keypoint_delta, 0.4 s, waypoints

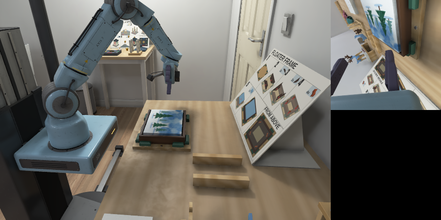R 5 338 868, -8 54 -84, 5 84 54, 72. Camera 1249, -1 44 90, 100 3 0

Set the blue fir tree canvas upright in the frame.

R501460500500531508501518526
